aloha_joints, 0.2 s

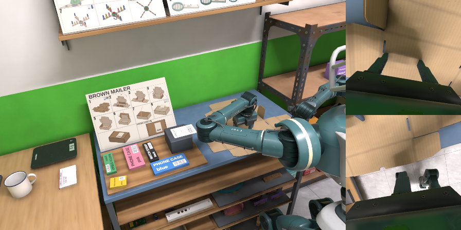R joints 90 1 -90 122 75 -95 116, 277 66 825, 28 7 -96, 10 -99 -4, 0. L joints 82 52 -84 113 -102 89 -113, 445 211 796, 14 2 -99, 11 -99 -1, 79. Torso joints 247. Base. Camera -559 712 1630, 83 -12 -54, -20 -98 -8
[1.425, 0.902, -1.462, 1.979, -1.788, 1.552, -1.966, 0.72, 1.578, 0.017, -1.566, 2.136, 1.305, -1.656, 2.018, 0.00, 0.247, 0.000, 0.000, 0.000]

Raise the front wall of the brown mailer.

[1.415, 0.898, -1.472, 1.970, -1.798, 1.548, -1.968, 0.72, 1.575, -0.003, -1.640, 2.165, 1.230, -1.624, 2.080, 0.00, 0.246, 0.000, 0.000, 0.000]
